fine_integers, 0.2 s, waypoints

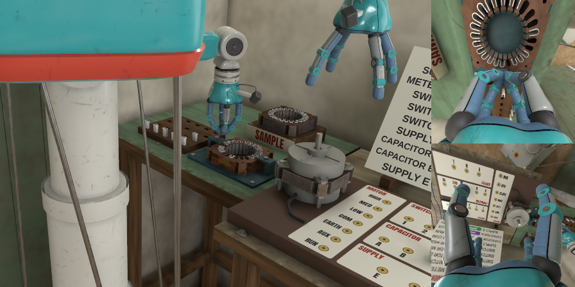R 418 -7 323, 0 0 -100, 0 100 0, 126, tips 0 -73 123, 72 0 123, 0 72 123, -72 0 123. L 345 402 73, 0 1 -100, -18 -98 -1, 0, tips 0 6 121, 7 0 122, 0 -6 122, -7 0 122. Base. Camera -24 -689 534, 28 87 -40, 96 -28 6
41845,-676,32252,-37,-31396,-13,12610,0,-7257,12321,7237,0,12328,0,7240,12327,-7237,0,12328,34534,40173,7312,-31212,2823,-12,0,0,642,12121,687,0,12190,0,-631,12190,-711,0,12168,0,0,0

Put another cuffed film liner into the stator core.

41891,-604,32198,-38,-31391,-2,12610,0,-7253,12323,7235,0,12329,0,7235,12329,-7235,0,12329,32731,42894,7282,-31325,-1413,-174,1890,0,1666,12324,1667,0,12308,0,-1599,12302,-1590,0,12277,11,3,0
